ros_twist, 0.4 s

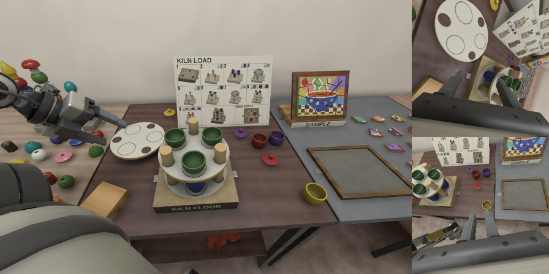R 399 -166 275, 41 50 -77, 77 -64 -1, 19. L 259 434 185, 58 -24 -78, 55 -59 59, 75. Base. Head 32 43. Camera 111 44 473, 63 39 -68, 53 -85 0

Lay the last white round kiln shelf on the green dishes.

right_twist: {linear: {x: 0.000, y: 0.000, z: 0.000}, angular: {x: 0.00, y: 0.00, z: 0.00}}
right_gripper: {position: 0.019}
left_twist: {linear: {x: -0.009, y: 0.090, z: -0.103}, angular: {x: -0.32, y: -0.16, z: 0.61}}
left_gripper: {position: 0.075}
cmd_vel: {linear: {x: 0.000, y: 0.000}, angular: {z: 0.000}}
head: {pan: 0.00, tilt: 0.00}
